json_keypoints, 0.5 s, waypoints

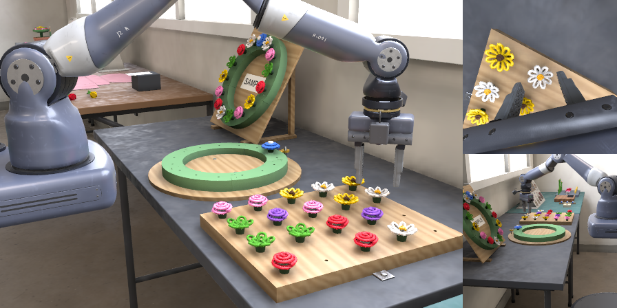R 606 -302 72, 1 0 -100, 71 -71 0, 56. Base. Camera -17 -1006 396, 40 87 -29, 91 -42 -2
{"arm": {"points": [605.1, -301.8, 192.4, 579.0, -275.0, 72.2, 632.5, -328.5, 72.5]}, "base": [0.0, 0.0, 0.000]}

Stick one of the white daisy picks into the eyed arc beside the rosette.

{"arm": {"points": [607.6, -301.9, 164.1, 593.8, -288.4, 44.1, 621.2, -315.8, 44.1]}, "base": [0.0, -0.2, 0.000]}
